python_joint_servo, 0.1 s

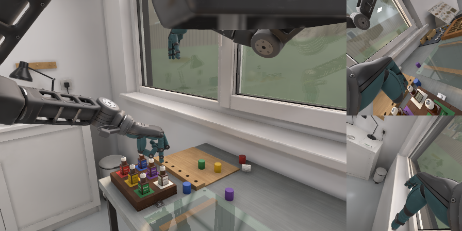R joints 58 8 -43 79 20 -90 39, 672 -45 421, 0 0 -100, 100 1 0, 96, tips 15 -12 123, 21 106 124, 4 106 125, -13 107 122. L joints 8 51 -50 105 99 -51 -86, 298 116 119, -5 -30 -95, 16 94 -31, 0, tips 21 -44 80, 17 -48 125, 6 -44 74, -10 -40 66. Torso joints 491. Camera -325 234 432, 93 -25 -27, -26 -96 -3
right.servo_j([1.013, 0.144, -0.745, 1.381, 0.355, -1.566, 0.677])
right.gripper.move(0.096)
right.move_thumb(0.015, -0.012, 0.123)
right.move_index(0.021, 0.106, 0.124)
right.move_middle(0.004, 0.106, 0.125)
right.move_ring(-0.013, 0.107, 0.122)
left.servo_j([0.143, 0.883, -0.865, 1.825, 1.727, -0.893, -1.506])
left.gripper.move(0.000)
left.move_thumb(0.021, -0.044, 0.080)
left.move_index(0.017, -0.048, 0.125)
left.move_middle(0.006, -0.044, 0.074)
left.move_ring(-0.010, -0.040, 0.066)
torso.move(0.491)

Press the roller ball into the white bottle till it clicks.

left.servo_j([0.140, 0.864, -0.869, 1.796, 1.728, -0.894, -1.530])
